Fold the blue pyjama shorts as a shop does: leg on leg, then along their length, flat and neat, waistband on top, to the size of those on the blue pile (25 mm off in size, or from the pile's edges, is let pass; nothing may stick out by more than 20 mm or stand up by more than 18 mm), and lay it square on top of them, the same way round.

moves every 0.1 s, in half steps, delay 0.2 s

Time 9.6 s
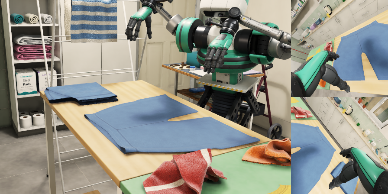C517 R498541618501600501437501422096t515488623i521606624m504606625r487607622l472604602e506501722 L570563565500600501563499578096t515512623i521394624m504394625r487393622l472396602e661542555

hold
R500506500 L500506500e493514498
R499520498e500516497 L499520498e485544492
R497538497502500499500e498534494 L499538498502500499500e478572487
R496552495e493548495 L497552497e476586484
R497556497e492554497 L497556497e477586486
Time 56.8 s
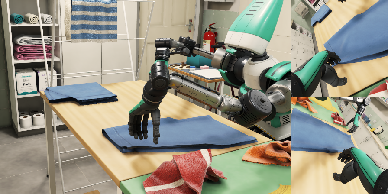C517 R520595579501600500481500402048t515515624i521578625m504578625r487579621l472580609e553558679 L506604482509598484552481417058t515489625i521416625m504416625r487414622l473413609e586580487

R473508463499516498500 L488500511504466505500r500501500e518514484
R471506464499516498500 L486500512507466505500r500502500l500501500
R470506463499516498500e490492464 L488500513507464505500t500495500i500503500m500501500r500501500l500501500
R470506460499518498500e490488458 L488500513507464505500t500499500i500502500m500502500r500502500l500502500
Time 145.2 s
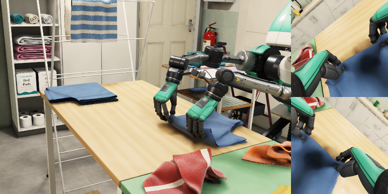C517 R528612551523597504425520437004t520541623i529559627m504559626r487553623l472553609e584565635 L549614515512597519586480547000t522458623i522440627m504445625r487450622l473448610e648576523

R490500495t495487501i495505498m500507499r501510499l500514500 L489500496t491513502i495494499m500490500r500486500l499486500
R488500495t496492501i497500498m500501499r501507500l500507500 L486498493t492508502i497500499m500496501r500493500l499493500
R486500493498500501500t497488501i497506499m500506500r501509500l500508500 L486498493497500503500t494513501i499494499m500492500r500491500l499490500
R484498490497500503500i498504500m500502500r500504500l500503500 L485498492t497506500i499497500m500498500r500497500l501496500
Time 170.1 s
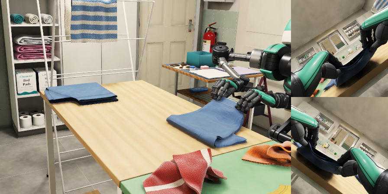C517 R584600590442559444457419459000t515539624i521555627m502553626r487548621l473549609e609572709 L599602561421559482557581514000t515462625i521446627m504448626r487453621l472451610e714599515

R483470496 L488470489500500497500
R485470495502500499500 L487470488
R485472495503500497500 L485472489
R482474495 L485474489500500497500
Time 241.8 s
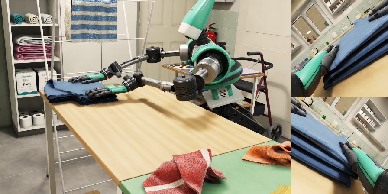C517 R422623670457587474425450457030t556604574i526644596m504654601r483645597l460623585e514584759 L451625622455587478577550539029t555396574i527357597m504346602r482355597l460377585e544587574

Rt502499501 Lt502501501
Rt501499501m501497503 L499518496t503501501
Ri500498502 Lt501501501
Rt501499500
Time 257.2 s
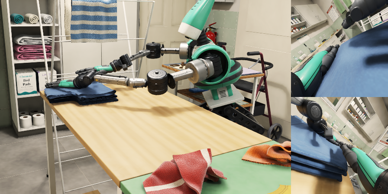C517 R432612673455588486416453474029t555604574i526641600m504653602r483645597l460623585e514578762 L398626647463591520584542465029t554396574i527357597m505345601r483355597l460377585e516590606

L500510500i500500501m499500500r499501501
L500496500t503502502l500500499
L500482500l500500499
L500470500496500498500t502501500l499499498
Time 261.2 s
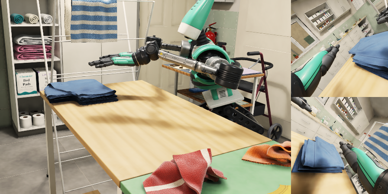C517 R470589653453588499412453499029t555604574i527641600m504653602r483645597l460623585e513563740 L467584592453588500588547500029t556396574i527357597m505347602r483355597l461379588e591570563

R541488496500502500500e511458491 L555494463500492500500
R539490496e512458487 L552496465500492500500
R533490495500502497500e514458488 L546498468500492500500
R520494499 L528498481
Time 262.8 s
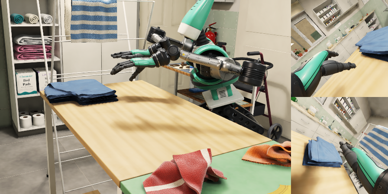C517 R482585652453588501412453502029t555604574i527641600m504653602r483645597l460623585e516551736 L484583580453588496588547508088t538494626i522393624m504387624r487385619l468389598e610569569

Ri500500499 Lt493505499
Rt511492505i499495505m500498502r500499500 Lt497502499r500501500
Rt523467521i497485514m500490510r501494506l501499501 Ll501501501
Rt514437539i496479516m500475518r502487512l503494507 Ll501501501
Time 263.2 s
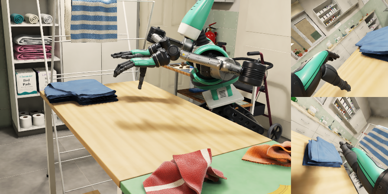C517 R482585652453588501412453502028t555604574i527640601m504653602r483645597l460623585e516551736 L484583580453588496588547508096t516513623i521396625m504393625r487393622l471396602e610569569

Rt480415545i496473516m500462519r503478517l507488513
Rt442414530m500464513r504476515l509486513 Ll500499500
Rt450444513l507490508
Rt466470499r502484507l504496503
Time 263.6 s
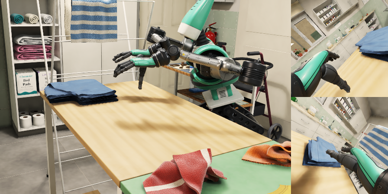C517 R482585652453588501412453502070t563532619i522612622m504621623r485627613l465615594e516551736 L484583580453588496588547508096t516513623i521396625m504393625r487393622l472397603e610569569

Rl502496503
Rt493495499
hold
hold
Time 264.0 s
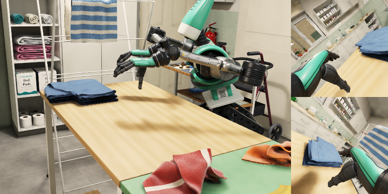C517 R482585652453588501412453502096t518489624i521604625m504607626r488608621l471606601e516551736 L484583580453588496588547508096t516512623i521396625m504393625r487393622l472397603e610569569

hold
hold
hold
hold
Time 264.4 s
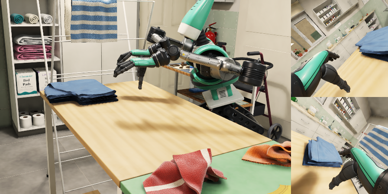C517 R482585652453588501412453502096t515488623i521604625m504607626r488607622l472605602e516551736 L484583580453588496588547508096t516512623i521396625m504393625r487393622l472397603e610569569

hold
hold
hold
hold
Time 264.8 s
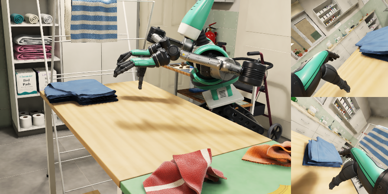C517 R482585652453588501412453502096t515488623i521604625m504607626r488607622l472605602e516551736 L484583580453588496588547508096t516512623i521396625m504393625r487393622l472397603e610569569

hold
hold
hold
hold
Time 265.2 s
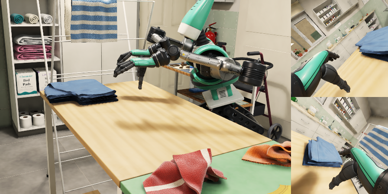C517 R482585652453588501412453502096t515488623i521604625m504607626r488607622l472605602e516551736 L484583580453588496588547508096t516512623i521396625m504393625r487393622l472397603e610569569

done
